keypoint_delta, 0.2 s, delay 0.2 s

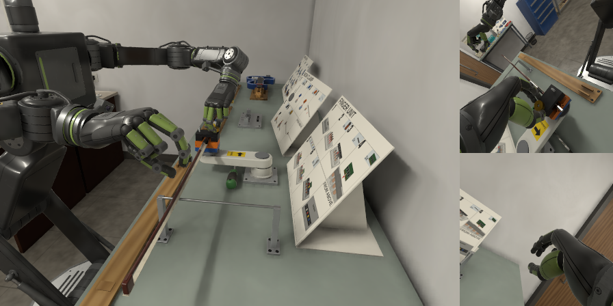R -82 200 390, 70 69 -18, 67 -72 -18, 20, tips 15 29 124, 23 64 125, 7 65 125, -10 40 66, -22 39 59. L -43 301 851, 0 100 0, 48 0 88, 24, tips 17 -28 124, 24 -65 125, 7 -67 125, -10 -43 56, -22 -42 51. Base. Camera 470, 1 42 91, 100 -1 0

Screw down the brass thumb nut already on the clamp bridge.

R500500499t500500500i500499500m500500500r500500500l500500500 L499499499465500507533499492t499500500i500498500m500500500r500502506l500502505 B500500500
